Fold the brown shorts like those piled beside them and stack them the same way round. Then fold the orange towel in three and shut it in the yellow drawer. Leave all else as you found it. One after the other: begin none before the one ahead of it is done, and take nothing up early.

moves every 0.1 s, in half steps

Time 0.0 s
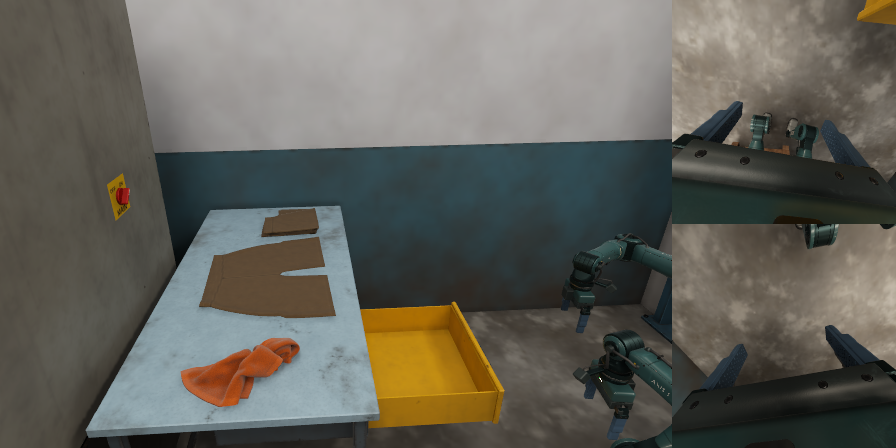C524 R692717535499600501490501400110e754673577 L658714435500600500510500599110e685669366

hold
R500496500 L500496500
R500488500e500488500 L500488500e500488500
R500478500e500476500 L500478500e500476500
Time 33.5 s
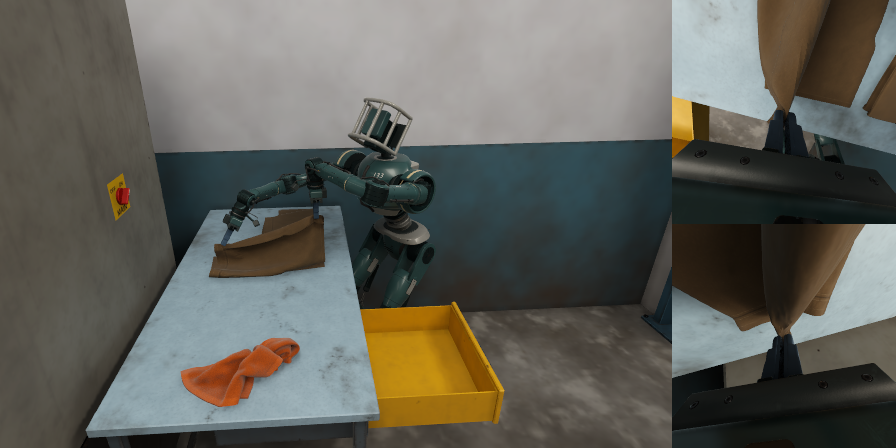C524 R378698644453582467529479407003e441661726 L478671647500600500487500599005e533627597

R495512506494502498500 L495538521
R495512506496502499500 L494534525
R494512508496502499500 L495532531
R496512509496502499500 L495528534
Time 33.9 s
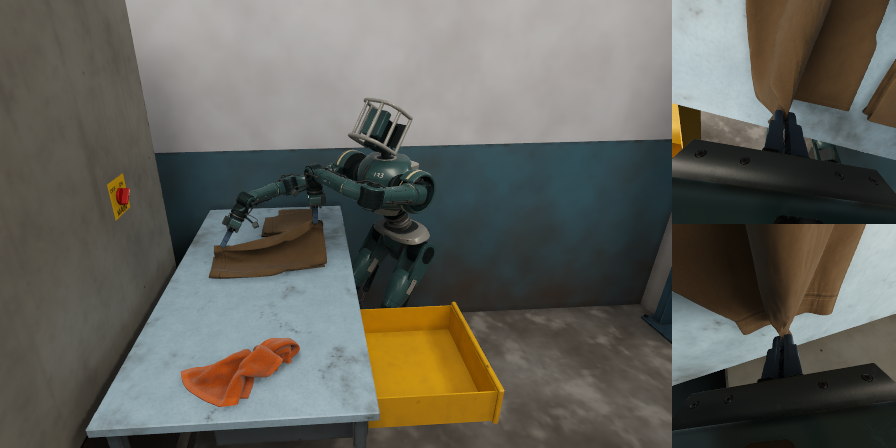C524 R377700645453581465528476407003e441662729 L476678652500600500487500599005e529630600

R497510508 L496520529
R498506506498500499500 L496512522
R499502502498500499500 L497506510502500501500
hold
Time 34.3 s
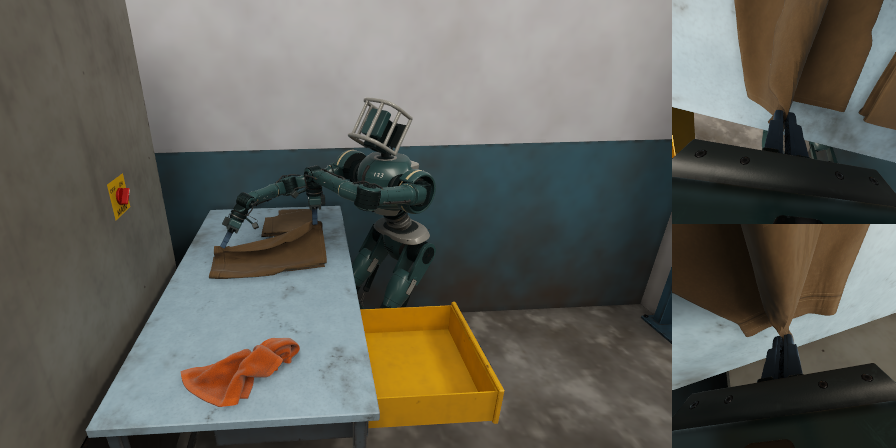C524 R376702646454581464527474407003e441663730 L476681657500600500487500599005e526632602

R500500500
hold
hold
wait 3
R499502502498500499500 L498508513498500499500
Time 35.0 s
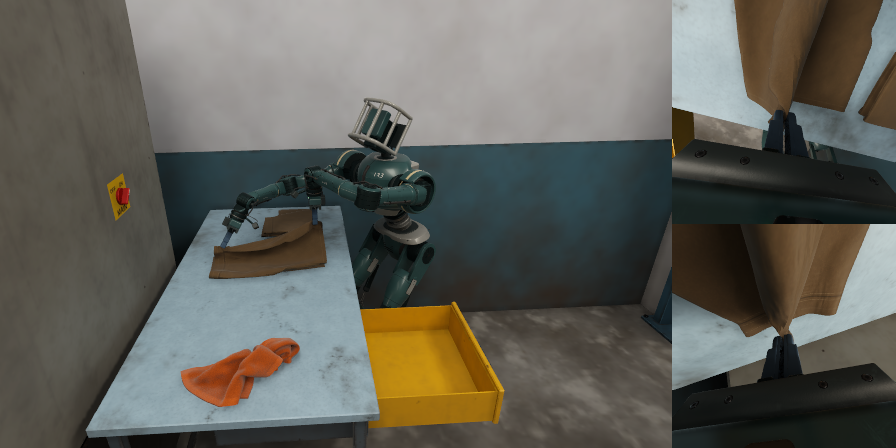C524 R376702646454581464527474407003e441663730 L476681657500600500487500599005e526632602

R498506503497502498500 L495518526
R497510508495502496500 L494528542496500499500
R497512508494500498500 L493534550494500501500
R497512508494500498500 L492538551494500501500
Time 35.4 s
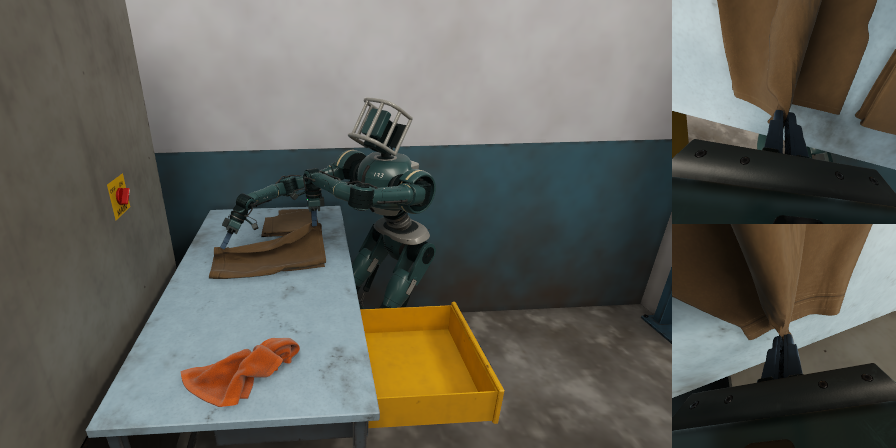C524 R376704648455580461526470408003e441665732 L474688666500600496487504599005e521634608

R496514505492502497500 L492540551496500499500e468512544
R496514505492502497500 L493542550496500499500e470508548
R497516508492502497500 L495544551493502500500
R496516509492502494500 L494544548493502500500
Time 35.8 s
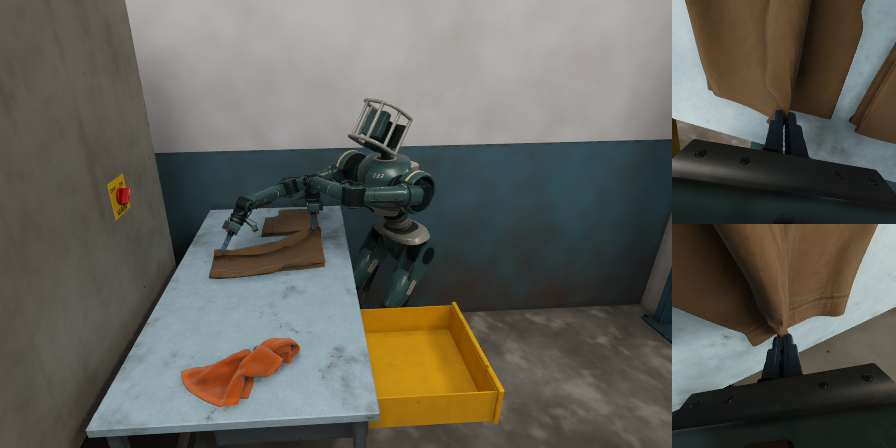C524 R375707649456580458524466409003e441668735 L473696676501600492487508599005e514636618

R494514508491504496500 L494544545493500500500
R495518506491504496500 L495546544491500498500
R495520506491502496500 L495550541491500498500
R494520508491502496500 L496552536490500500500
